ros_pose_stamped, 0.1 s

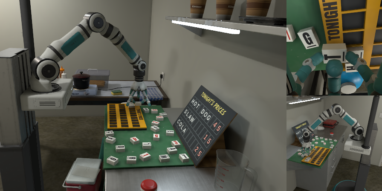R 578 278 80, 1 0 -100, -49 87 -1, 96, tips 0 -119 127, 111 -36 129, 18 21 147, 13 -17 93, -26 -8 147. Base. Camera 365 -1251 653, 15 93 -32, 99 -14 5
pose: {position: {x: 0.5781, y: 0.2779, z: 0.0804}, orientation: {x: -0.253, y: 0.967, z: -0.002, w: 0.004}}
gripper: {position: 0.0958}
thumb: {thumb_x: 0.0000, thumb_y: -0.1186, thumb_z: 0.1273}
index: {index_x: 0.1115, index_y: -0.0362, index_z: 0.1293}
middle: {middle_x: 0.0177, middle_y: 0.0214, middle_z: 0.1471}
ring: {ring_x: 0.0126, ring_y: -0.0171, ring_z: 0.0931}
little: {little_x: -0.0260, little_y: -0.0084, little_z: 0.1470}
base: {forward: 0.0000, left: 0.0000, turn_left: 0.000}

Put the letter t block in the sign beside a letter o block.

pose: {position: {x: 0.5461, y: 0.2731, z: 0.0754}, orientation: {x: -0.283, y: 0.959, z: 0.000, w: -0.002}}
gripper: {position: 0.0811}
thumb: {thumb_x: 0.0000, thumb_y: -0.1181, thumb_z: 0.1273}
index: {index_x: 0.1117, index_y: -0.0364, index_z: 0.1297}
middle: {middle_x: 0.0081, middle_y: 0.0131, middle_z: 0.1418}
ring: {ring_x: 0.0127, ring_y: -0.0165, ring_z: 0.0934}
little: {little_x: -0.0153, little_y: -0.0015, little_z: 0.1416}
base: {forward: -0.0001, left: 0.0000, turn_left: 0.000}
